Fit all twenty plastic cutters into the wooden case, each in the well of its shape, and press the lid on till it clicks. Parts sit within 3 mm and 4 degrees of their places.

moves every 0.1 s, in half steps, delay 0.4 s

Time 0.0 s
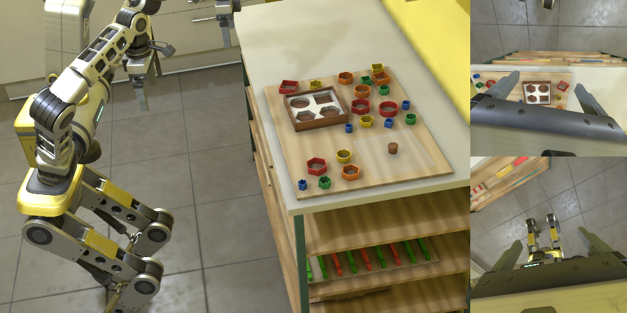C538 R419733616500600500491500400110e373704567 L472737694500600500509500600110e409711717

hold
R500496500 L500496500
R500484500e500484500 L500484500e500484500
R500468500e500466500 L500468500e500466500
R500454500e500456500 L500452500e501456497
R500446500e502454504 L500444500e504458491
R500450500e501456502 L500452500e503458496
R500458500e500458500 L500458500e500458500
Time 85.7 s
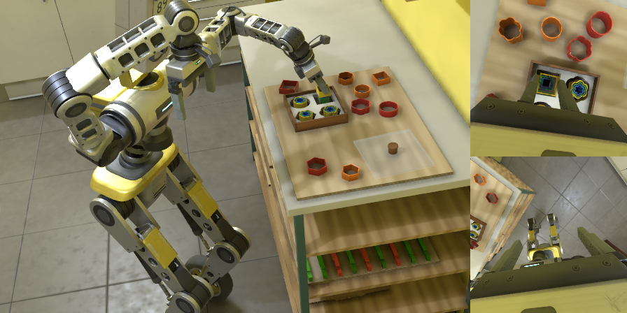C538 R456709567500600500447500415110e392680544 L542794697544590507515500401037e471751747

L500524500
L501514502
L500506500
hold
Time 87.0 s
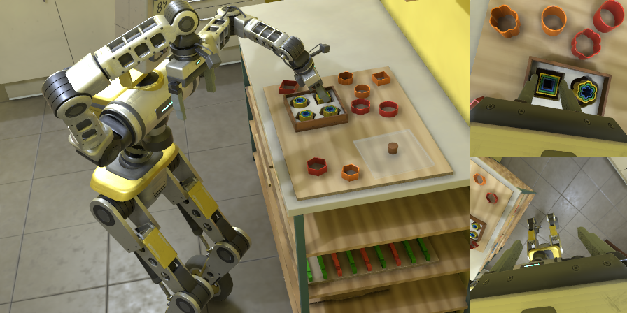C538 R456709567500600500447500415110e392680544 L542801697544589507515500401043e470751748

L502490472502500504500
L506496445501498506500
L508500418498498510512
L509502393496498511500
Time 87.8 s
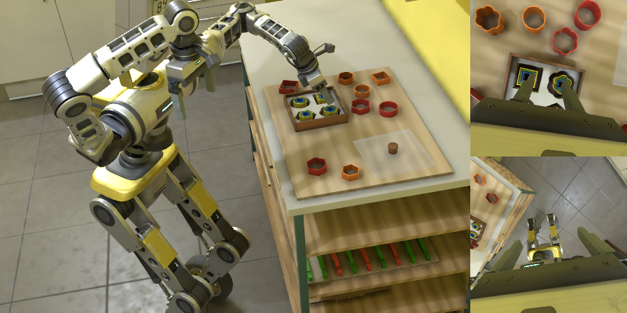C538 R456709567500600500447500415110e392680544 L543795680539592506516500401055e487744740

L510498378497496513500
L509502377496498513500
L509502377496498513500
L509500377497498513500
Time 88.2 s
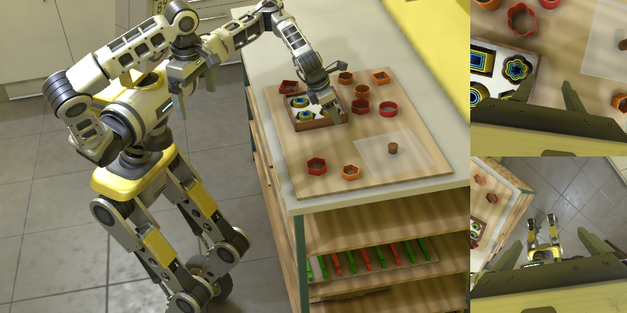C538 R456709567500600500447500415110e392680544 L546795650528596506520501402055e508735719

L509500381496498511500e525494385
L509500390496498511500e513494393
L507510411496498509500e507506411
L505526435496498506500
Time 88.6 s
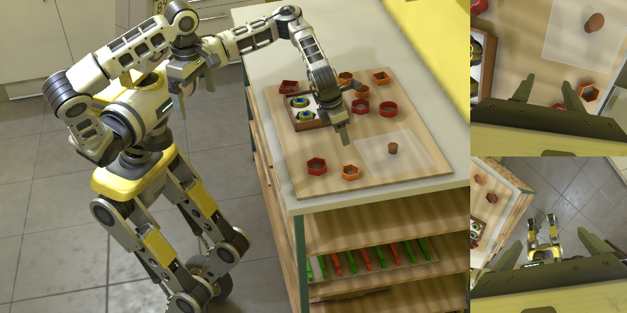C538 R456709567500600500447500415110e392680544 L548795624518598505522501402055e519733694

L503528462
L504514485
L501502497
L501500502500500500500
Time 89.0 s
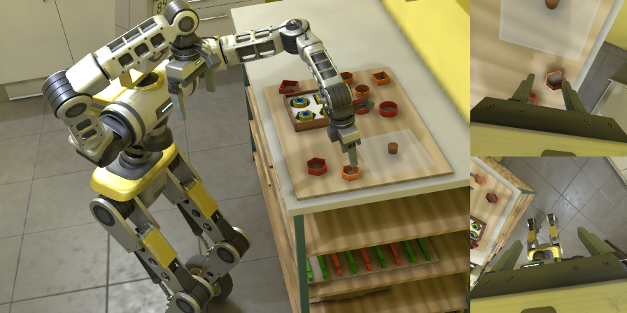C538 R456709567500600500447500415110e392680544 L549798608512599503523500403055e521734674

hold
hold
L498512501
L498522501
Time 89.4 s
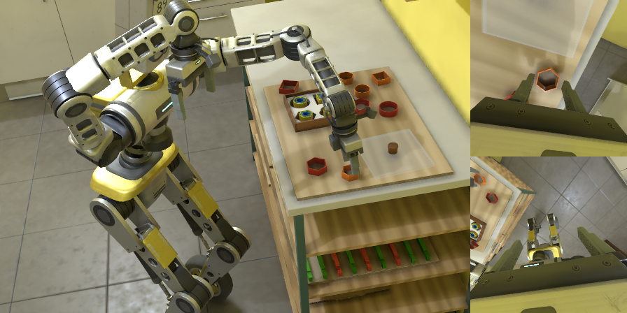C538 R456709567500600500447500415110e392680544 L550800606512599503524500403055e521735672

L499522503
L500514500
L500508500
L500502500500500500488
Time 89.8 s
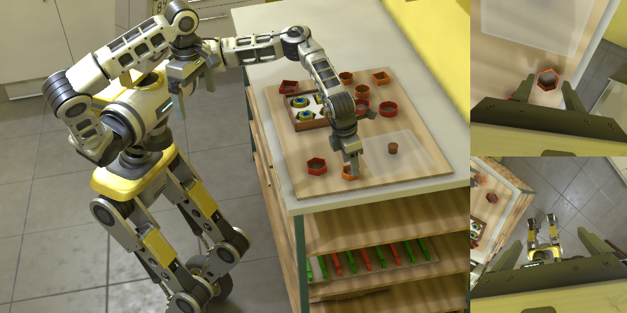C538 R456709567500600500447500415110e392680544 L549802606512599503523500403055e521736672

hold
hold
hold
L502496499
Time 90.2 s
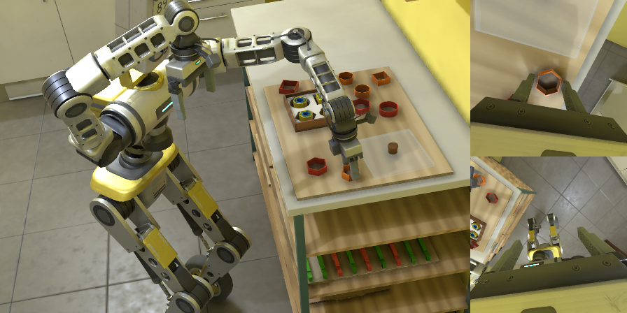C538 R456709567500600500447500415110e392680544 L549804606512599503523500403047e521737672

L500474500500500500497
L500452500
L496444506
L493452517
L484470544500502500500
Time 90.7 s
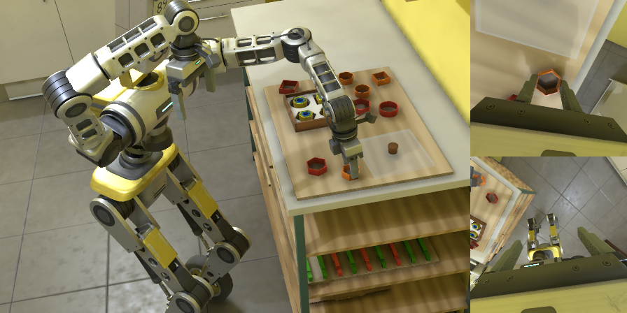C538 R456709567500600500447500415110e392680544 L550800606512599503524500403045e521736672

L476488573
L465500603500504500500
L458502620
L453502629501504502500
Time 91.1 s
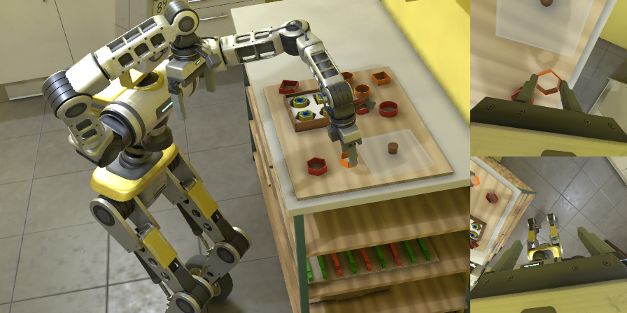C538 R456709567500600500447500415110e392680544 L548792610512599503523500403045e520732678

L454500631501504502500
L454500631501506502500
L456500630503506501500
L457500623503504501500
